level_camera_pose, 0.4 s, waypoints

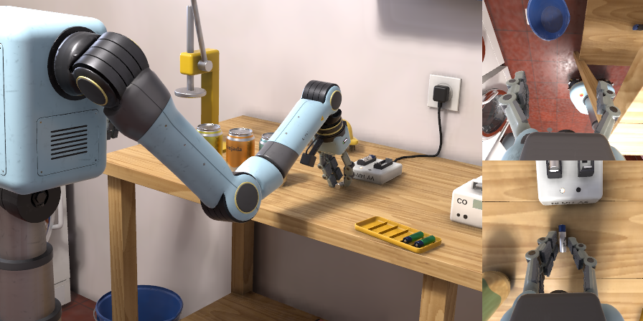R 238 577 1725, 27 90 33, 79 -1 -61, 19. L -310 624 2159, 0 100 0, 78 0 -63, 104. Camera 595, 1 30 96, 100 -2 0
R559644681527590533579499439019 L423656790500600500578500437104

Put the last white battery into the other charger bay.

R559644681527590534579499439008
